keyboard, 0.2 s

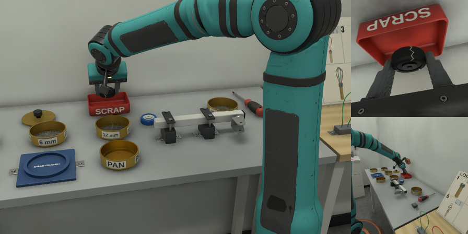R -204 505 1149, -14 83 54, -97 0 -25, 48. Camera 576, 1 46 89, 100 -2 0

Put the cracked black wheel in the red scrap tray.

> f16 w1 x10
